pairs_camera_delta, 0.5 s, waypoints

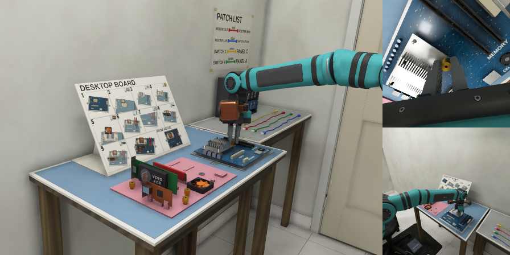R 163 49 1230, -5 96 27, 97 -1 23, 16. Base. Camera 1225, 6 -96 -28

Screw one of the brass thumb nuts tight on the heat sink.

position x=+0 y=+0 z=+0 rotation rx=-3.8 ry=+70.0 rz=+20.0 grip=-16 | base forward=+0 left=+0 turn_left=+0.0
